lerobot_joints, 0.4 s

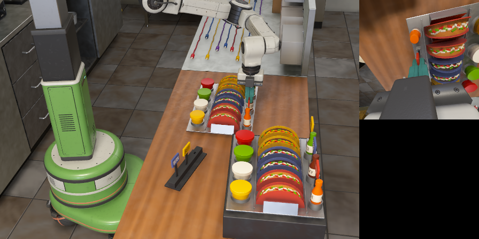R joints -14 74 90 97 -74 -92 19, 695 -282 935, 0 0 -100, -98 22 0, 4. Torso joints 459. Base. Camera 440 -1820 1917, -1 82 -57, 100 -2 -4
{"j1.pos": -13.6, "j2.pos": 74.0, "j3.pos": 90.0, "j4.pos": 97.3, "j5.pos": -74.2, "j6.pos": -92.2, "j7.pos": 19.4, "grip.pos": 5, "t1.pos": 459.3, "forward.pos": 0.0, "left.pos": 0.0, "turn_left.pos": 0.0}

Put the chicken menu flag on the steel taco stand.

{"j1.pos": -13.7, "j2.pos": 73.3, "j3.pos": 90.4, "j4.pos": 96.9, "j5.pos": -73.5, "j6.pos": -91.7, "j7.pos": 19.7, "grip.pos": 20, "t1.pos": 459.2, "forward.pos": 0.1, "left.pos": -0.1, "turn_left.pos": 0.0}
